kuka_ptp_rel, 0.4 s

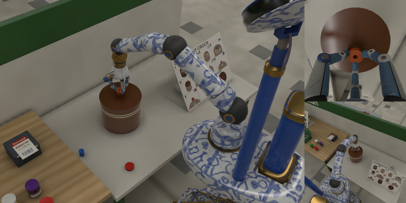R joints -5 48 -11 73 10 60 31, 631 -12 220, 0 1 -100, 78 -62 -1, 30, tips 0 -24 145, 20 14 145, -18 10 145. Torso joints 582. Base. Camera -183 1014 1381, 38 -62 -69, -84 -54 2

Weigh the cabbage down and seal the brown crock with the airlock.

PTP_REL {A1 0.03, A2 -0.61, A3 -0.06, A4 0.04, A5 -0.09, A6 0.53, A7 -0.02}
GRIP(14.9)
SET_thumb({thumb_x 0.0, thumb_y 0.9, thumb_z -1.2})
